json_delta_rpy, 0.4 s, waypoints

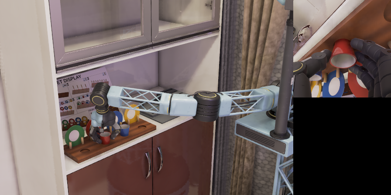R 541 758 63, 29 -23 -93, 67 74 3, 45, tips 0 -33 176, 30 25 177, 0 35 179, -30 27 177. Camera -949 1700 970, 72 -58 -37, -63 -77 -1

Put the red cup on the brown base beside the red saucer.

{"arm": {"position": {"x": 0.5, "y": 0.3, "z": -0.3}, "rotation": {"roll": 0.1, "pitch": 0.2, "yaw": 0.0}, "grip": 0.32, "thumb": {"thumb_x": 0.0, "thumb_y": -2.4, "thumb_z": 0.2}, "index": {"index_x": 0.0, "index_y": 2.9, "index_z": 0.1}, "middle": {"middle_x": 0.0, "middle_y": 2.3, "middle_z": 0.2}, "ring": {"ring_x": 0.0, "ring_y": 2.9, "ring_z": 0.1}}}
